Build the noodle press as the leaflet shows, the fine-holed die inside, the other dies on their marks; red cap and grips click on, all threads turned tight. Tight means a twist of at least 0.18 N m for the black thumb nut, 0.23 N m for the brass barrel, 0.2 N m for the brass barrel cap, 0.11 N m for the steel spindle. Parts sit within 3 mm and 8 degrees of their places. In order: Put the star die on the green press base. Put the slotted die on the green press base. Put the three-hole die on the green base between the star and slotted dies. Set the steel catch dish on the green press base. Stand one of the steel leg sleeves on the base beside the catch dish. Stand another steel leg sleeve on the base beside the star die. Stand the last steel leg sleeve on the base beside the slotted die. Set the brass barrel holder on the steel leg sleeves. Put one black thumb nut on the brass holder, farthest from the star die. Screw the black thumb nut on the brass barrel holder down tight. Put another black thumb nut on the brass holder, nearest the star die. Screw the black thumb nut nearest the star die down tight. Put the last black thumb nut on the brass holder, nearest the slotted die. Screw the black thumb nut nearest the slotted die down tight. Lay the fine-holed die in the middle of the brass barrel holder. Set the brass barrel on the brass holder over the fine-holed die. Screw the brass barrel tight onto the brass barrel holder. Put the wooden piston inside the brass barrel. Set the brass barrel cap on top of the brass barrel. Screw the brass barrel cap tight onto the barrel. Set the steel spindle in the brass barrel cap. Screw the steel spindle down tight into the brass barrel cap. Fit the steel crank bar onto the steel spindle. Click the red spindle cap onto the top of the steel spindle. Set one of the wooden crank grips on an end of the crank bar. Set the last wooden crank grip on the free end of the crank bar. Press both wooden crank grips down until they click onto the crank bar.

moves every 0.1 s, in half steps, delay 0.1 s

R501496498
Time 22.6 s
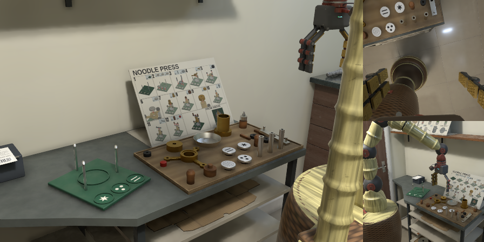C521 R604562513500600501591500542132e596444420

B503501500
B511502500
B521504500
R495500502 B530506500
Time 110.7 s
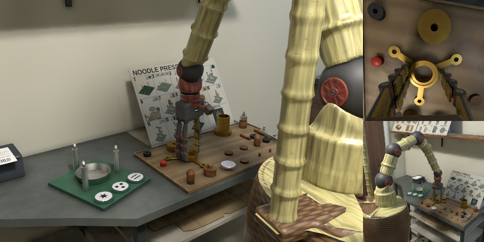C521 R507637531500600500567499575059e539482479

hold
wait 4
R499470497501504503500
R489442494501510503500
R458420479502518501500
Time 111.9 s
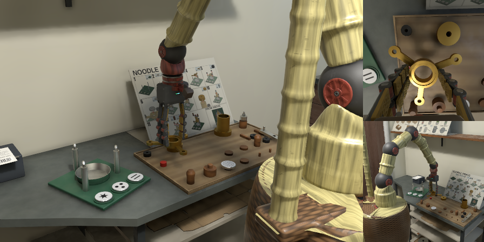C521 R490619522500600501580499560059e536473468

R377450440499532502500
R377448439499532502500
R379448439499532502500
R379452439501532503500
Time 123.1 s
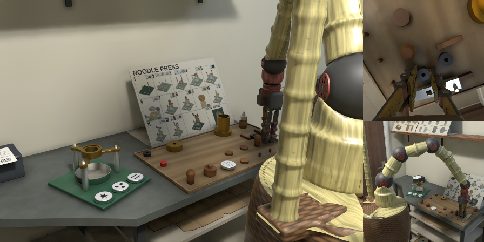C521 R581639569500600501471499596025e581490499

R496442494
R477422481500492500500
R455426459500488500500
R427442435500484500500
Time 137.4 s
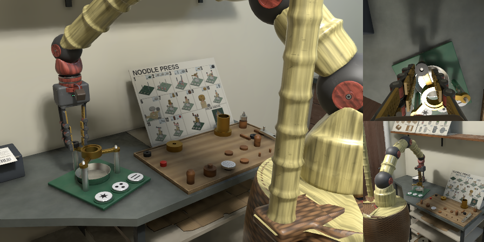C521 R420617505500600500581500558033e500495459

R478494520
R489494490
R513494456
R535494442
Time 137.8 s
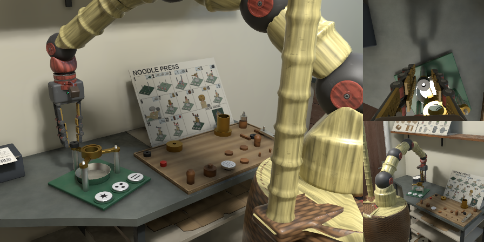C521 R415617509500600499581500558033e497500461

R543494449
R535494467
R520498490
R509500499
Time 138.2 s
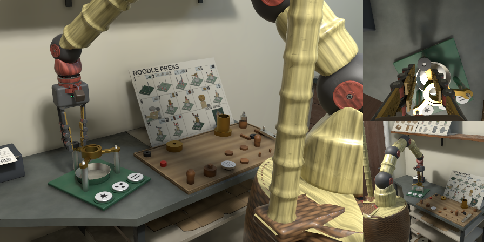C521 R421616500500600500581500558033e501492456

hold
hold
hold
hold
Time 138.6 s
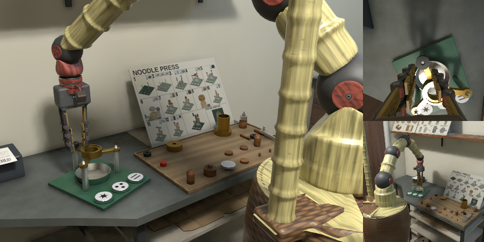C521 R422617500500600500581500558033e501492456

hold
R503494499
hold
hold
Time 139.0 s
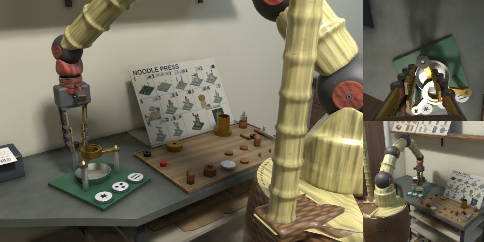C521 R422616500500600500581500558033e501492456

R505496498
hold
R504496501
R506496508
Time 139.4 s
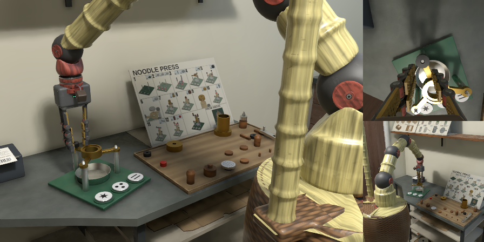C521 R422616500500600500581500558033e501492456

R499498521
R486496533
R474496544
R470496551
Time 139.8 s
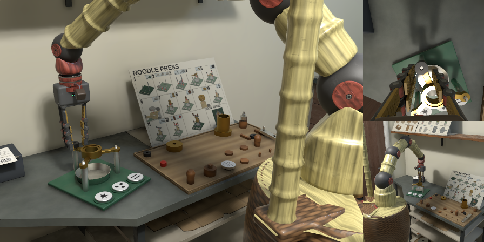C521 R420616504500600499581500558034e500494458

R473498535
R482496504
R503496472
R525492445
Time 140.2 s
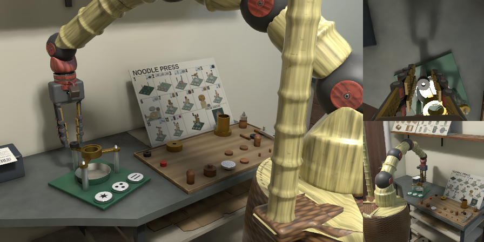C521 R415617509500600499581500558033e497501462

R539494450502500501500
R529494470
R510496501
R492500523
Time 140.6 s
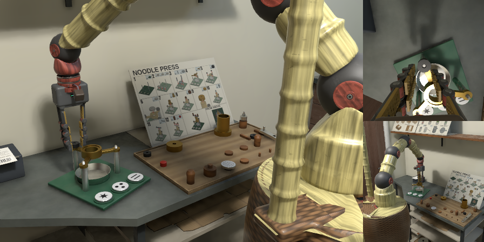C521 R420616501500600501581500558033e500493457

R487500525
R494496513
hold
hold
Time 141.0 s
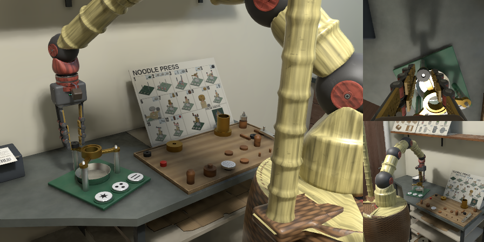C521 R418617506500600500581500558033e499496459

hold
R502498501500500500467
R502498501
hold
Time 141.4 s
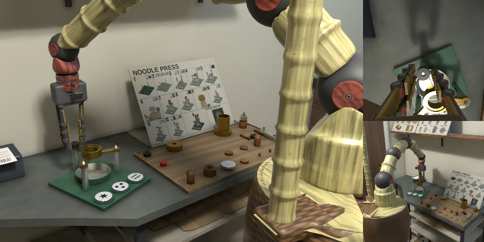C521 R418617505500600500581500558033e499496459

hold
hold
hold
hold
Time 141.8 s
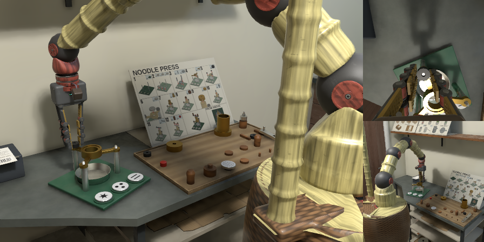C521 R418617505500600500581500558026e499496459

hold
R504496499500526500500
R504496499500572500500
R504496499500608500500
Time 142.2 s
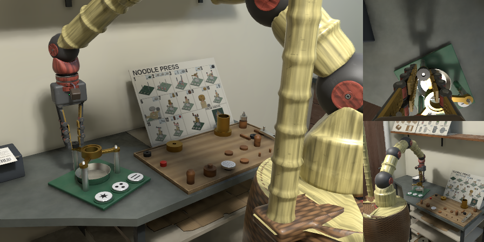C521 R418617505500600500588500548026e499496459

R504496499500622500500
R504496499500624500500
R504496499501624498500
R504494499501626498500
